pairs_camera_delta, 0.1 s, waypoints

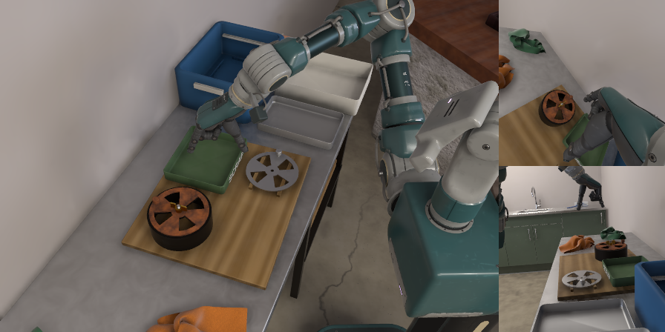R -71 -39 985, 0 68 74, -100 2 -1, 71, tips 15 -12 123, 15 105 124, 6 43 76, -10 39 69, -21 39 61. Camera 976, 0 -67 -74

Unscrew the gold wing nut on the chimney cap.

position x=-10 y=+8 z=+5 rotation rx=-1.1 ry=+3.8 rz=+4.9 grip=-19 thumb thumb_x=+0 thumb_y=+12 thumb_z=+1 index index_x=+0 index_y=-17 index_z=+2 middle middle_x=+0 middle_y=+0 middle_z=-1 ring ring_x=+0 ring_y=+1 ring_z=-3 little little_x=+0 little_y=+0 little_z=-1
